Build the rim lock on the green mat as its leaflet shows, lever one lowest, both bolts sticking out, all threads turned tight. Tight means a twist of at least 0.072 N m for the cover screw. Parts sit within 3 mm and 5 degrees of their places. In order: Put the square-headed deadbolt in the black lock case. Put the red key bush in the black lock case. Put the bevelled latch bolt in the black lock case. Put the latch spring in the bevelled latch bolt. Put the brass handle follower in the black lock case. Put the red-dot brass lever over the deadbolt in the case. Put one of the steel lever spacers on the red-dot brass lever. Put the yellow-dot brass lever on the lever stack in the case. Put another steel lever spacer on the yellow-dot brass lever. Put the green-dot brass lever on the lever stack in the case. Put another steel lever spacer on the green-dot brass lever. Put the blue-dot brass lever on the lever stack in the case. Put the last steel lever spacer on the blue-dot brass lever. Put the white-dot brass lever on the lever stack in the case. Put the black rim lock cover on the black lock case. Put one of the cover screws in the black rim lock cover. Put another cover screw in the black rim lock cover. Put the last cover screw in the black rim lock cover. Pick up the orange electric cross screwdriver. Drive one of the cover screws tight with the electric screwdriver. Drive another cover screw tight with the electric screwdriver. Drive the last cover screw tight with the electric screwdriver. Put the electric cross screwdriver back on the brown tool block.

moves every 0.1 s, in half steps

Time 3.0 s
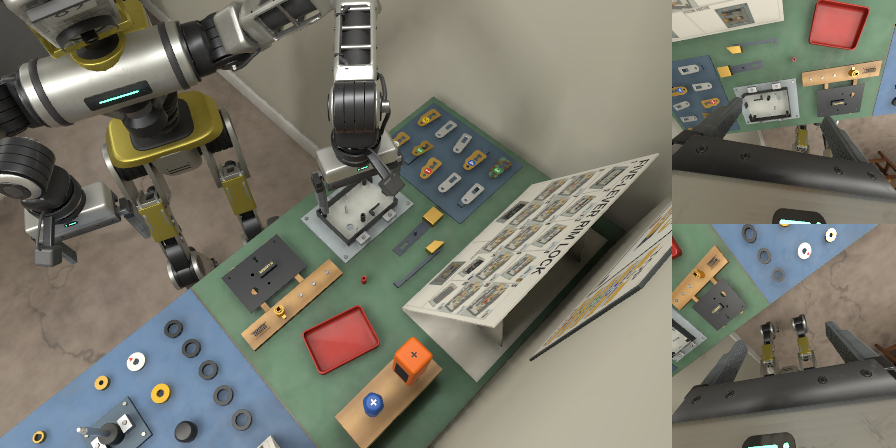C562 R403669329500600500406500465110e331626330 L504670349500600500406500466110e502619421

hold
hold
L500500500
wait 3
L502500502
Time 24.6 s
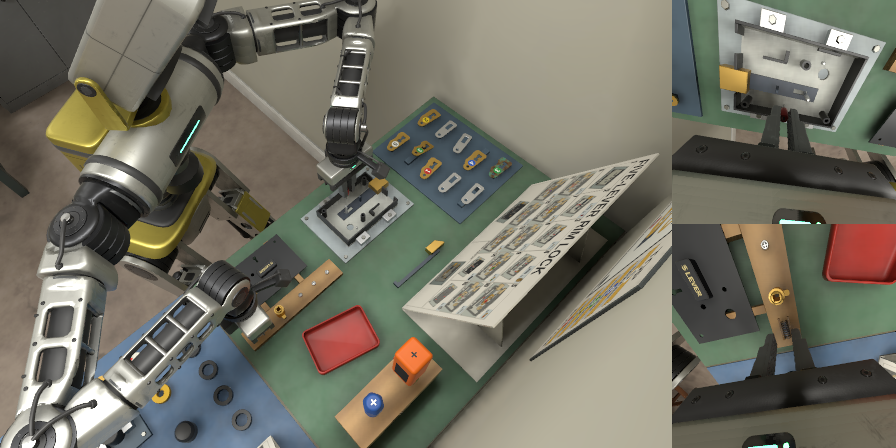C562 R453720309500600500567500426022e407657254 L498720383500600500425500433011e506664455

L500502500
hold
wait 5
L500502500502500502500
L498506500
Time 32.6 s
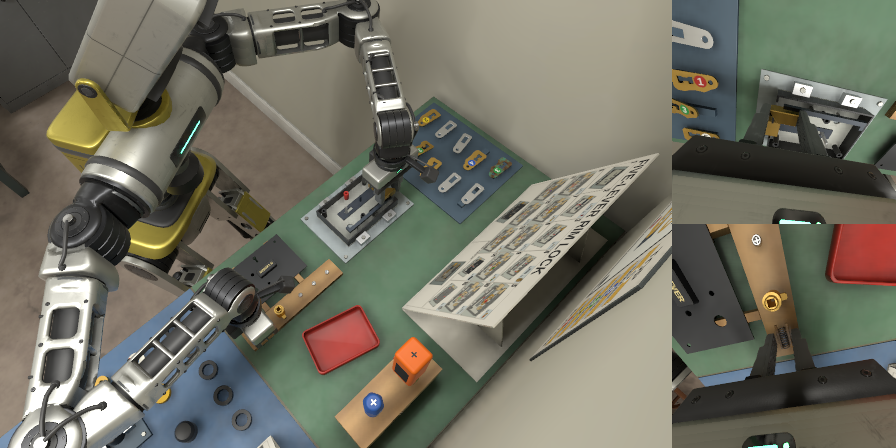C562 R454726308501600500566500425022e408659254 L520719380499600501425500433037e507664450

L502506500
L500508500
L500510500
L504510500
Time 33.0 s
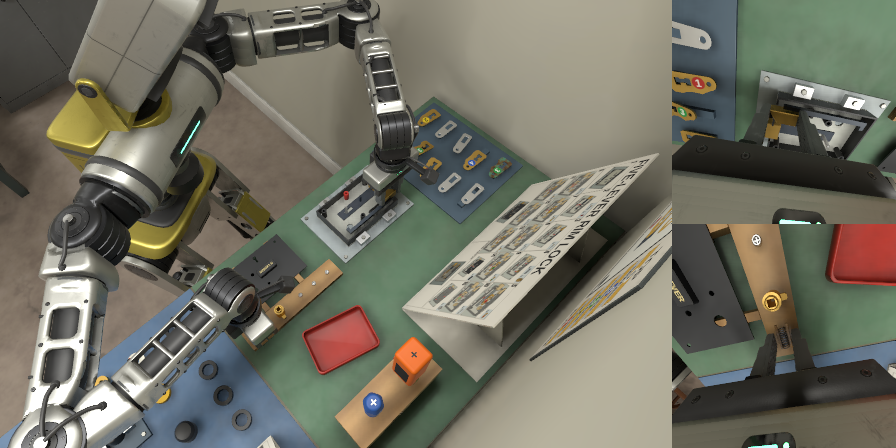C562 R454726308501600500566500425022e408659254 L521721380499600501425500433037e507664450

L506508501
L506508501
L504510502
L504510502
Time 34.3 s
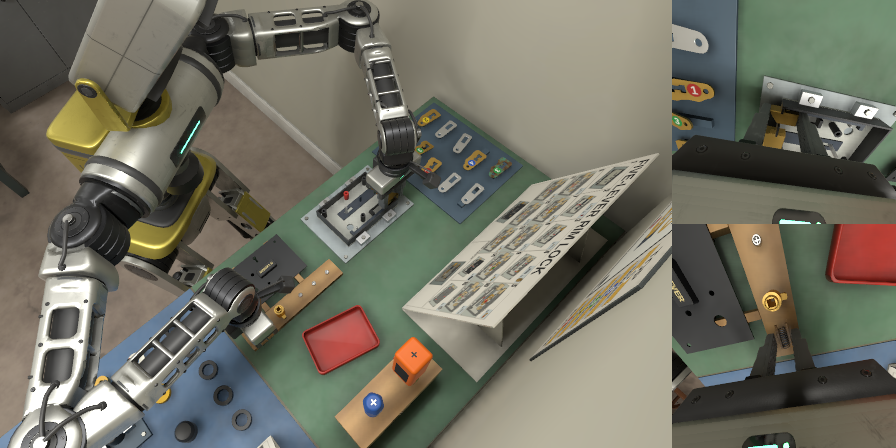C562 R454726308501600500566500425020e408659254 L522725380499600501425500433042e507667450

hold
hold
hold
hold
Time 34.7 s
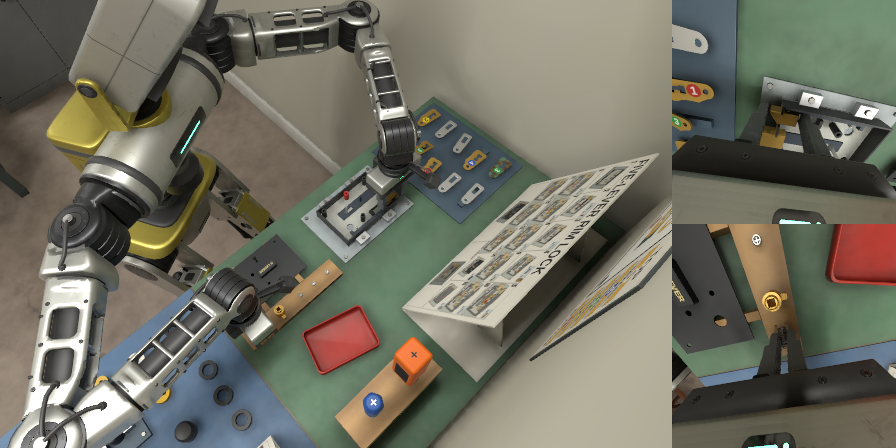C562 R454726308501600500566500425010e408659254 L522726380499600501425500433043e507667450

R500484500 L500484500e500486502
R504464502 L502464500500498500500e502474500
R516448518 L506448505500490500500
R534444536 L513446512500478500500
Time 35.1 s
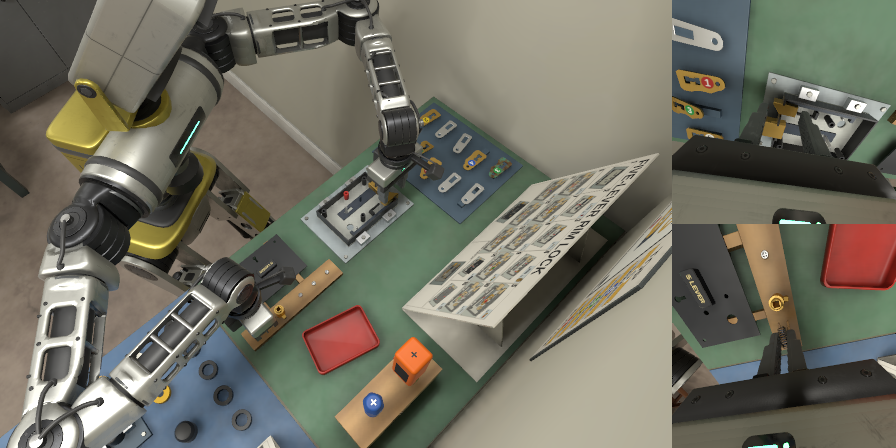C562 R456718311501600500566499425010e409657254 L523717381499600501429500430043e507663451

R560462561 L524458519500460500500
R576486579 L531480526500444500500
R583498588e633482555 L537492530500438500500
R583500588 L537494530500438500497
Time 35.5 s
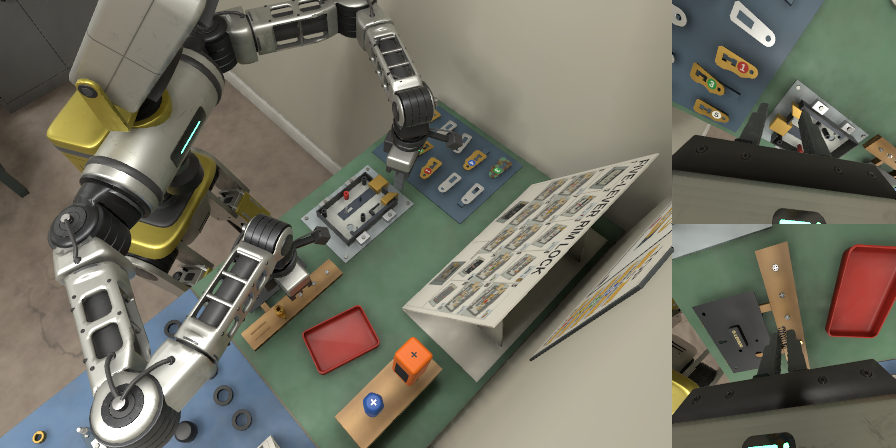C562 R472715328500600499566500425010e435652263 L530713387499600500463500407043e506661454

R581498588 L537494530500438500500
R583498588 L537494530500436500500
R585500588 L537494530500436500500e497494512
R583500588 L535494530502438498500e497490512
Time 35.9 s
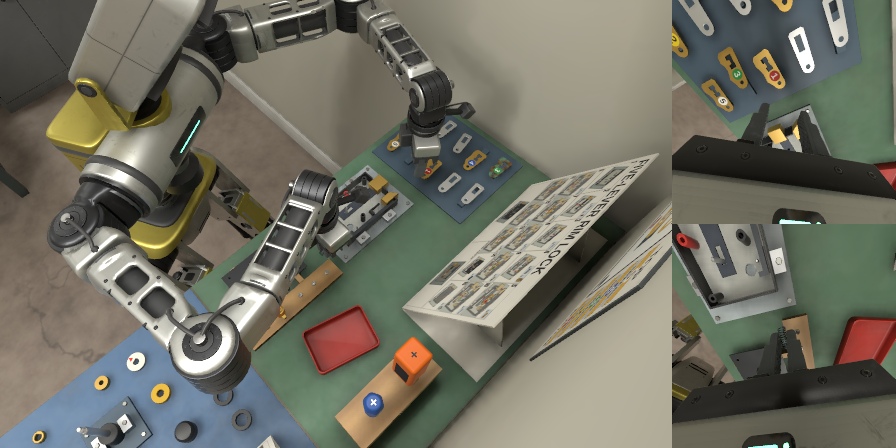C562 R489714347500600500566500425010e456651280 L538711394499600500510500401040e505660457

R583500586 L535494530502438498500e497492510
R585500586 L535494530500436500500e499496508
R585498586500498498500 L537494530500436500500
R581502584 L535498528500440498500
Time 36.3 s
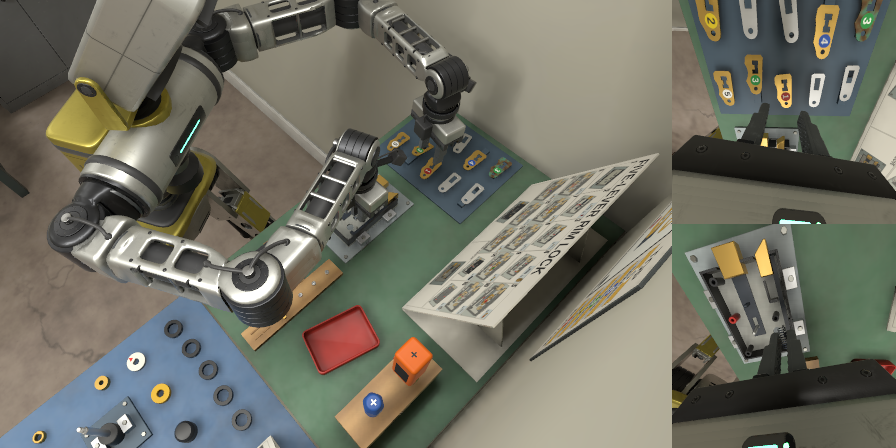C562 R507714367500600500567500426010e469652302 L545710400499600500555500416040e504659459

R567516568 L528508523500452498500
R549530548 L518516516500468500500
R528534523 L509514507500484500500
R511532505
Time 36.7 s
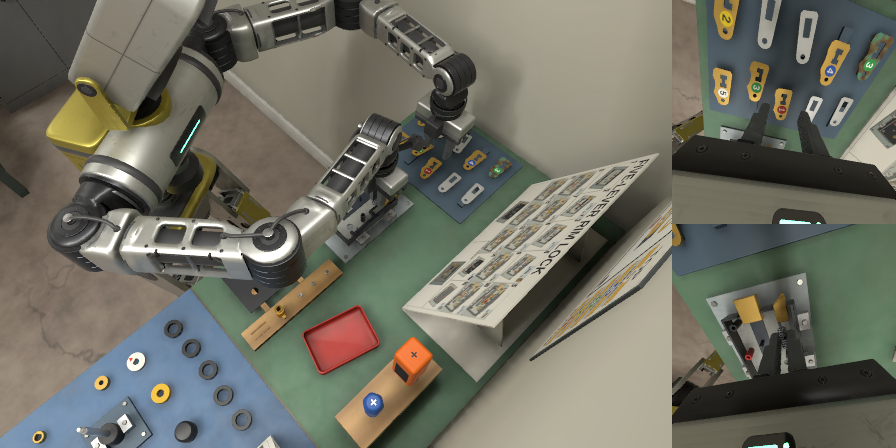C562 R515720376500600500567500426010e473657318 L549713403500600500571500430040e504660460

R504520496
hold
hold
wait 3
R500498498
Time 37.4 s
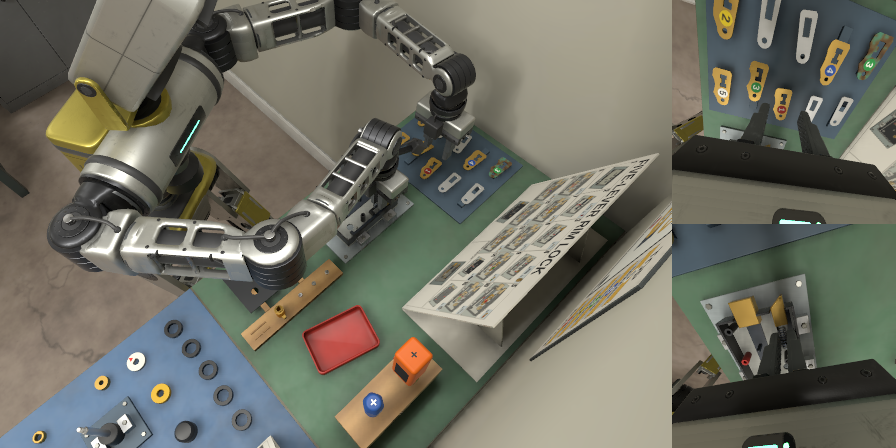C562 R515721375500600500567500426010e473658318 L549713403500600500571500429040e504660460

hold
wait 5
R500502500
R498504500
R496506500
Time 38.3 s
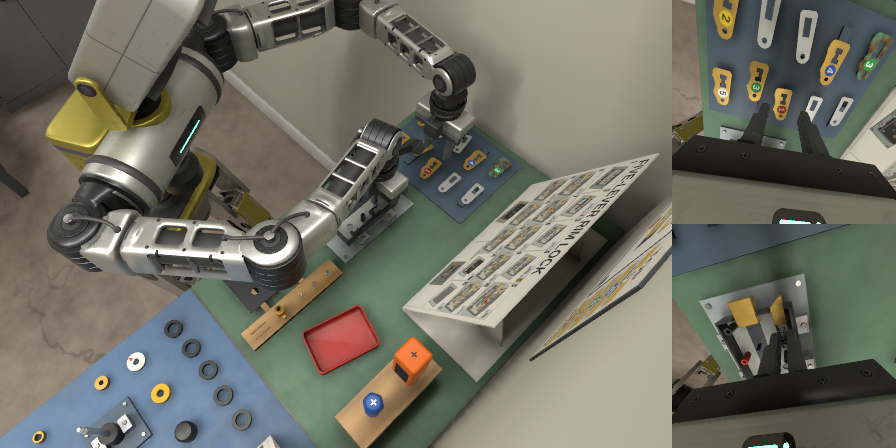C562 R515722375500600500567500426010e473658317 L549713403500600500571500429040e504660460

R498508500
R500508500
R500508500
R500508500
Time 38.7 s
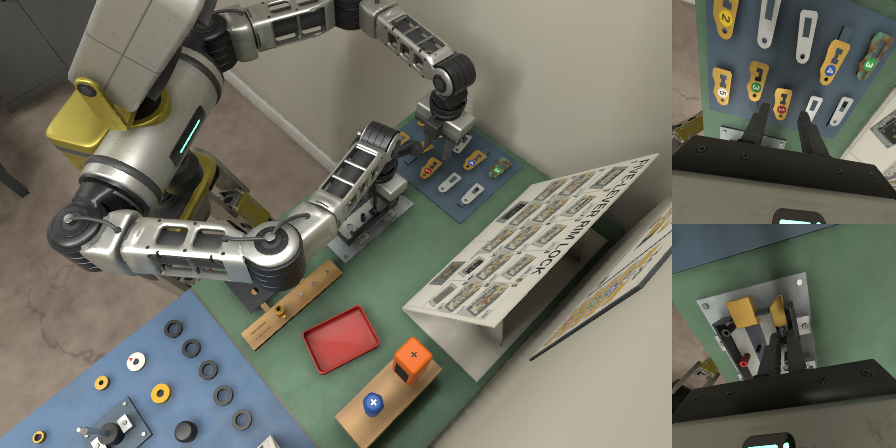C562 R515723375500600500567500426010e473659317 L549713403500600500571500429040e504660460

R500508500
R500510500
R500510500
R500506500
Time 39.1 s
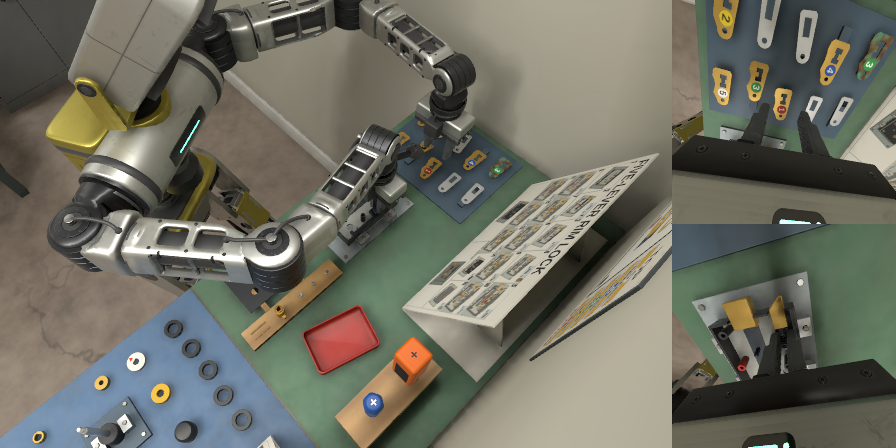C562 R515725375500600500567500426010e473660317 L549713403500600500571500429040e504660460

hold
hold
R500500500500500500504
hold
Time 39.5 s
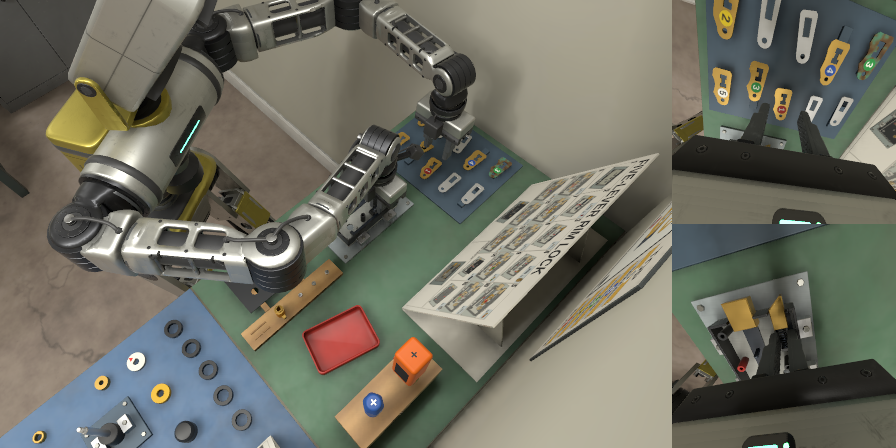C562 R515726375500600500567500426014e473660317 L549713403500600500571500429040e504660460

hold
hold
R500492500
R500474500
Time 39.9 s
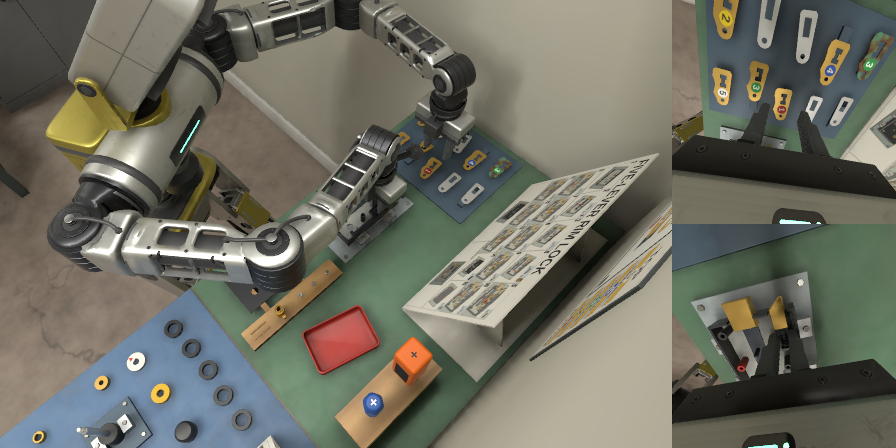C562 R515725375500600500567500426014e473660317 L549713403500600500571500429040e504660460

R495456493500504500500
R486444482500512500500
R468452464500528500504
R444476439500548500500
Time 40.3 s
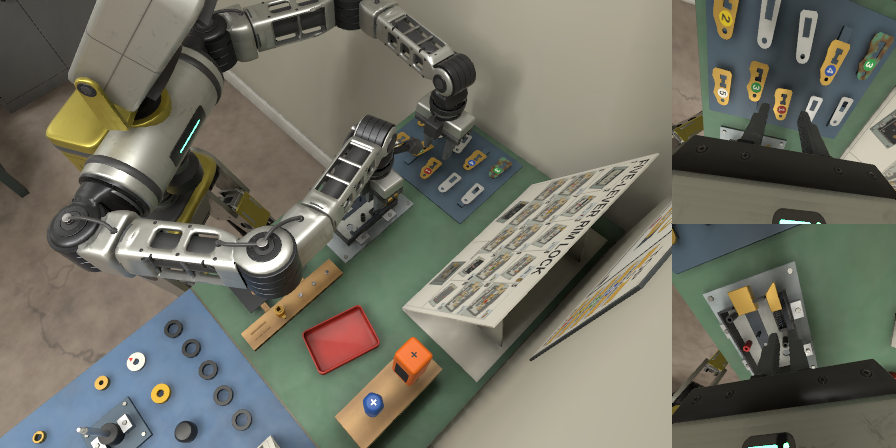C562 R511715371501600500559499419018e472654311 L549713403500600500571500429040e504660460

R430494424502560502503
R427500417502564502500
R427502419500566502503
R425502419500566502500e443486413
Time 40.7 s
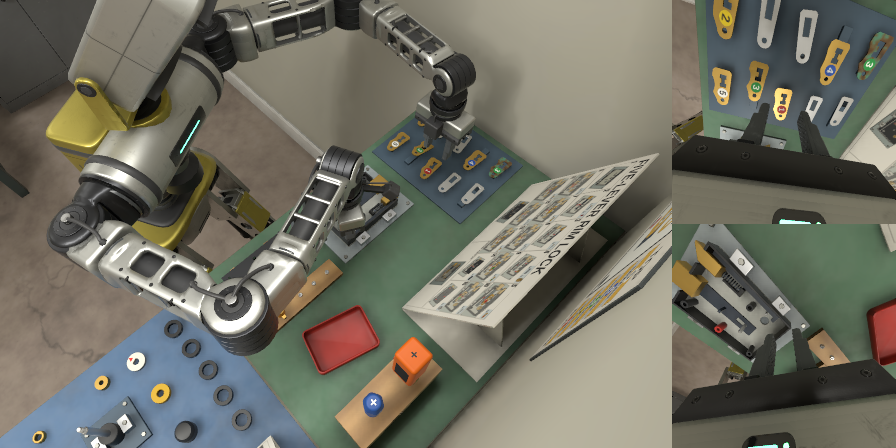C562 R496714354501600500516500401024e463652290 L549713403500600500571500429040e504660460

R425500419500564502503e437486418
R425500417500564502500e427492417
R427502417500564502503e420498423
R427502419500564500500e413498430
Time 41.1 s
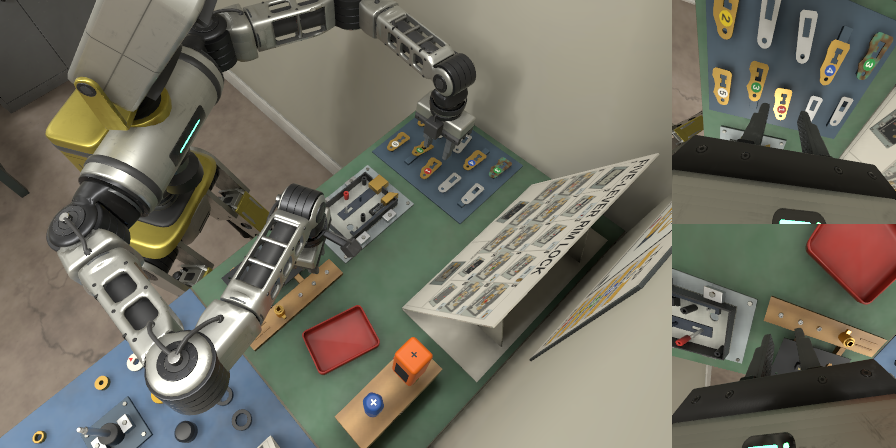C562 R481714336501600500469501405030e448649272 L549713403500600500571500429040e504660460

R427502419500564502503
R429502419500564502500
R439510433500552502500
R461520457500534502500
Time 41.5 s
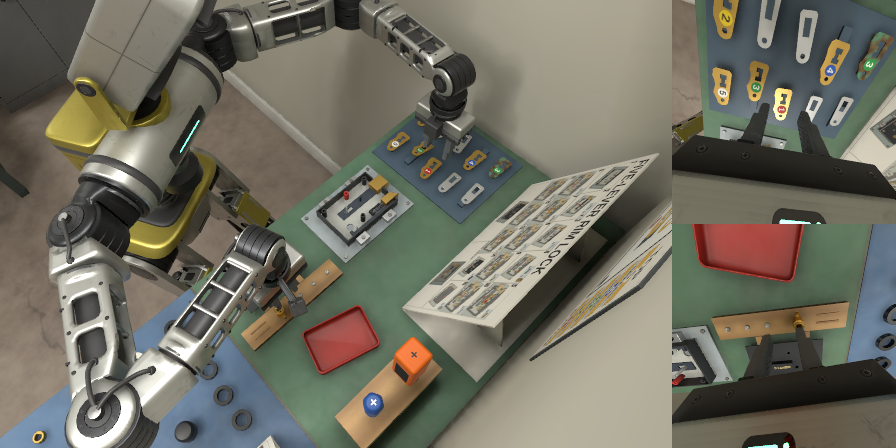C562 R466715320501600501431501428033e427651259 L549713403500600500571500429040e504660460

R480520480500518502500
hold
hold
R500500500
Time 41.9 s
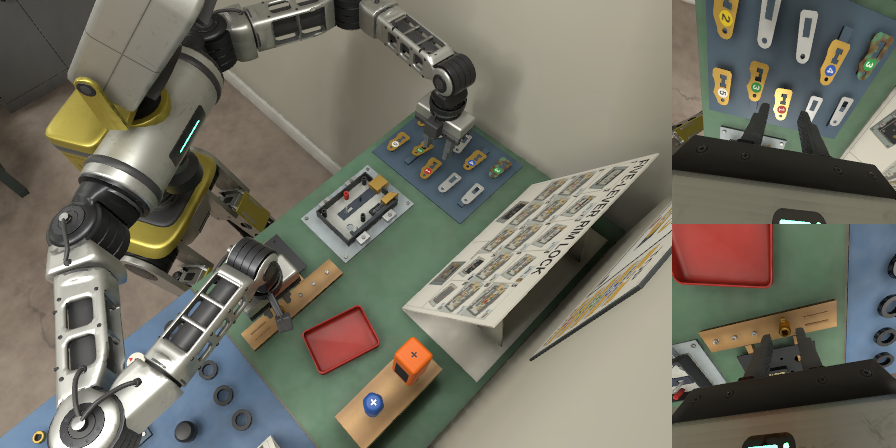C562 R464717317500600500425500434033e423653258 L549713403500600500571500429040e504660460

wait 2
R500508500
R500514500
R500522500
R500528500500498500500
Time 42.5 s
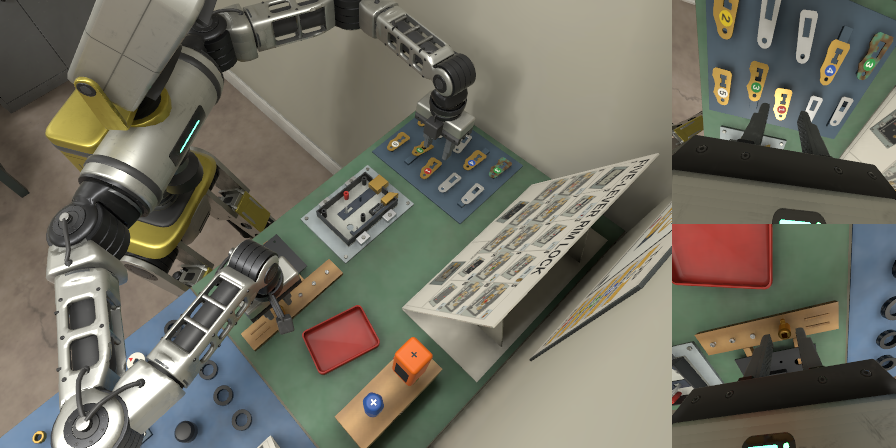C562 R464720317500600500425500434033e424654258 L549713403500600500571500429040e504660460

R498526500
R498518500
R500508500
hold
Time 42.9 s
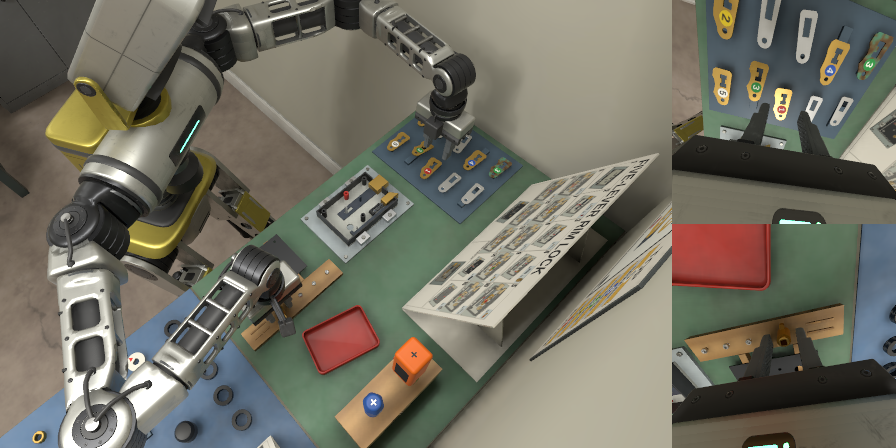C562 R463724317500600500426500433033e424656258 L549713403500600500571500429040e504660460

hold
R500500500
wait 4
R500500502
hold
hold
hold
R500500500500500500480
hold
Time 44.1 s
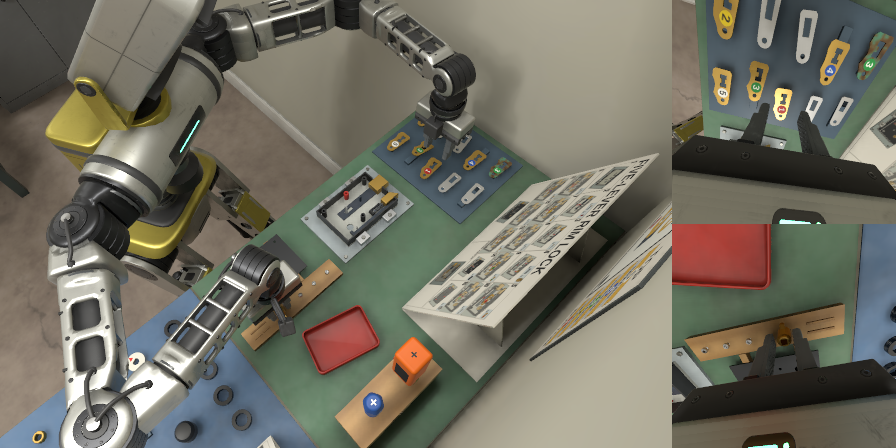C562 R463724317500600500426500433018e424656258 L549713403500600500571500429040e504660460

hold
hold
R500500500
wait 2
R500484500
R502464502
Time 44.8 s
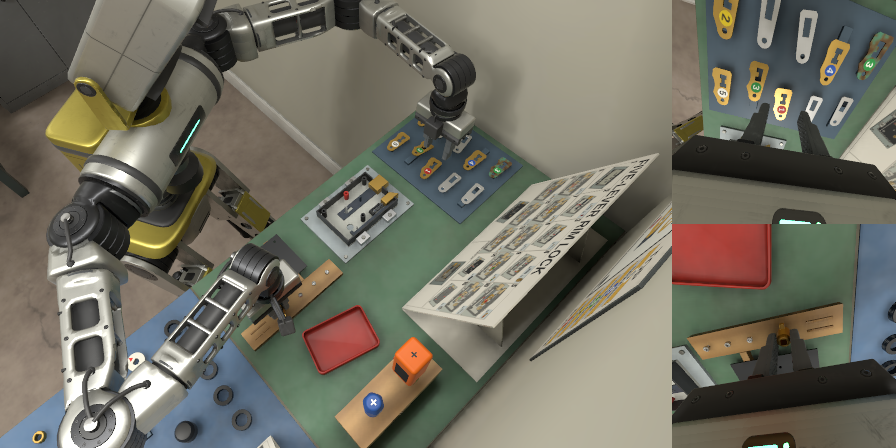C562 R463722317500600500426500433018e424655258 L549713403500600500571500429040e504660460

R514444518e523466513
R530438540
R553458566
R567484586
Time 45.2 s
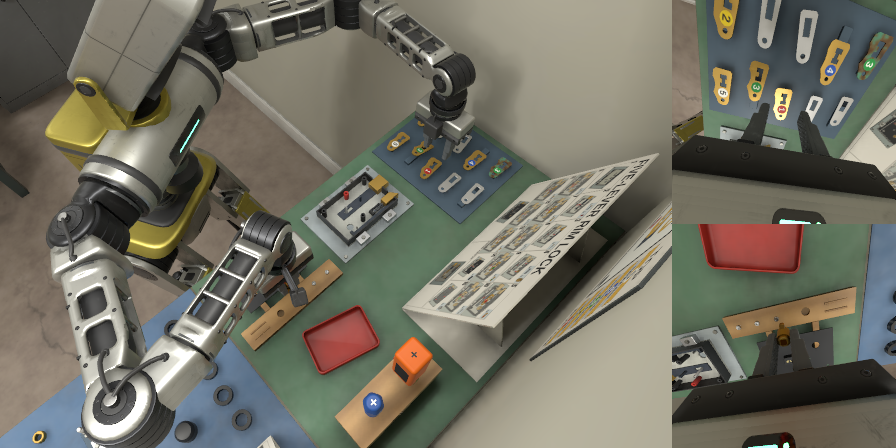C562 R472712328499600500426500433018e434649263 L549713403500600500571500429040e504660460

R574498597
R575498599e599492584
R575498599e588494591
R576498597e576500591
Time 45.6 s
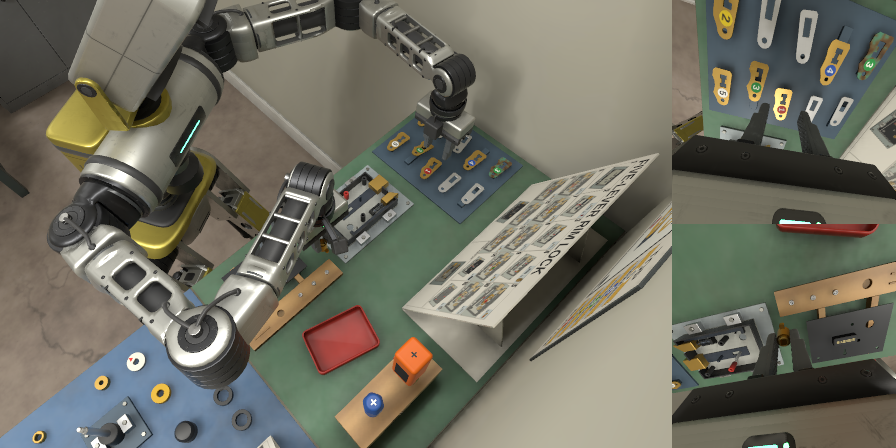C562 R487711349499600500426499433018e456647282 L549713403500600500571500429040e504660460

R574504593502500498500e566506594
R567510584
R544526555
R521540525
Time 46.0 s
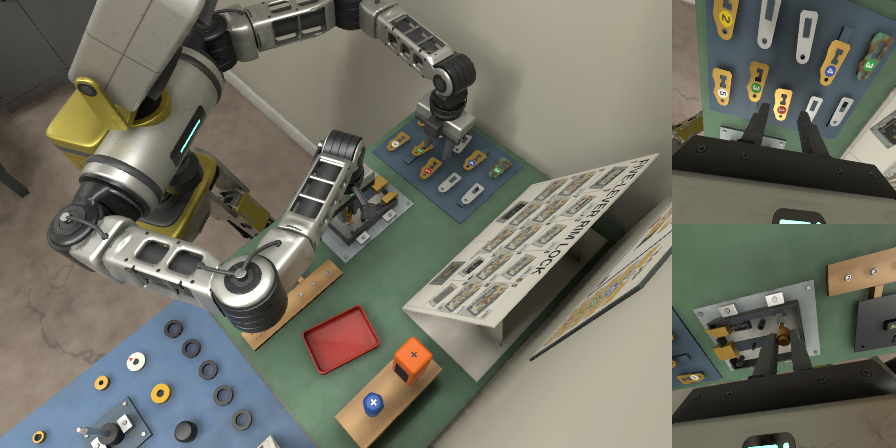C562 R499715365499600501426500433018e468650299 L549713403500600500571500429040e504660460

R507544505
R502536498
R500520498
hold
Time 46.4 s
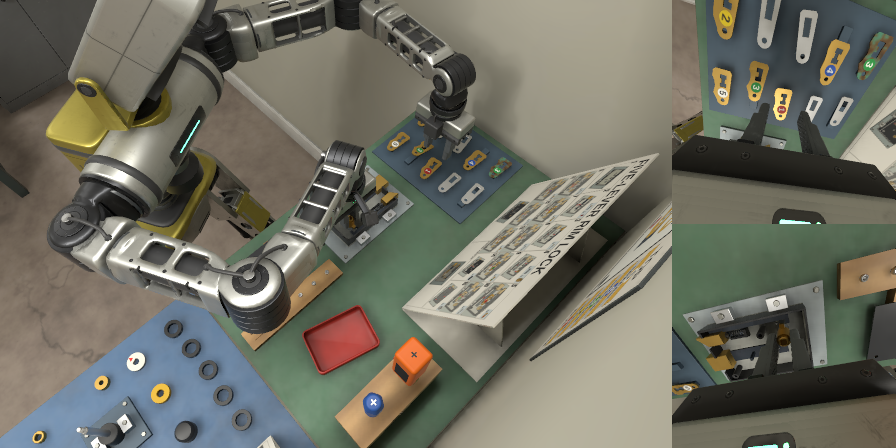C562 R499721365500600501426500433018e468654300 L549713403500600500571500429040e504660460

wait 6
R502502500
R502506500
R500508500
R498508500
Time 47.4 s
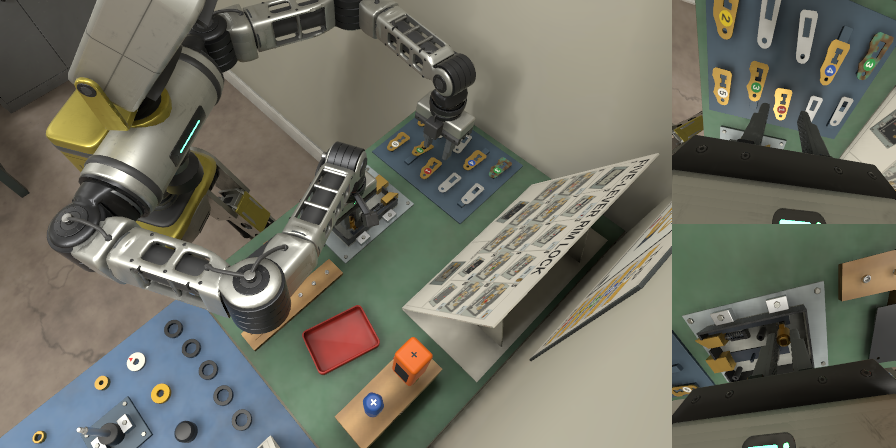C562 R499722365500600501426500433018e468654300 L549713403500600500571500429040e504660460

R498510500
R500510500
R500510500
R500508500
